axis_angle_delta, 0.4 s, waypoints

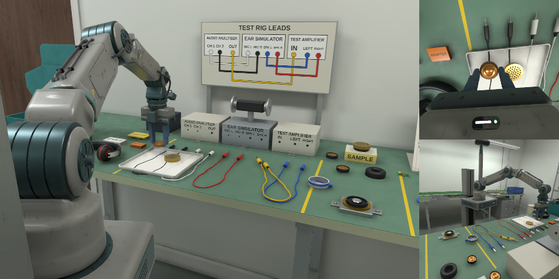R 744 -10 56, 1 -1 -100, -34 -94 1, 44. Camera -397 -279 430, 95 8 -30, 8 -100 1

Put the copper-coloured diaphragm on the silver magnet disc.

position: -7.9 -13.8 2.7; rotation: 0.13 0.99 -0.09 0.1; gripper: 4.2
